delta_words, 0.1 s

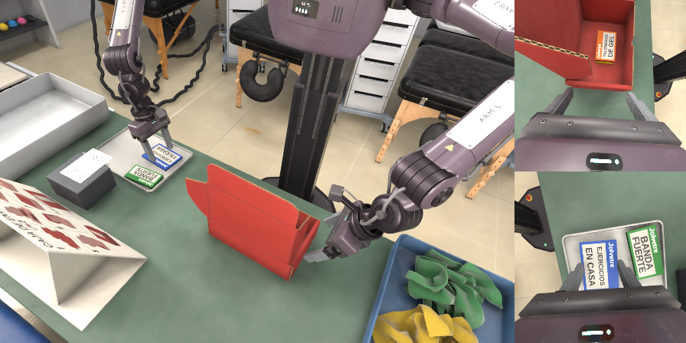R -258 692 732, 22 97 -14, -56 1 -83, 62. L 181 618 389, -43 86 26, 52 0 85, 100. Base. Camera 1508, 4 72 69, 100 -6 0

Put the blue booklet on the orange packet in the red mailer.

R down 2 tipaway 0 open 25 L right 0 tipaway 0 B500500500
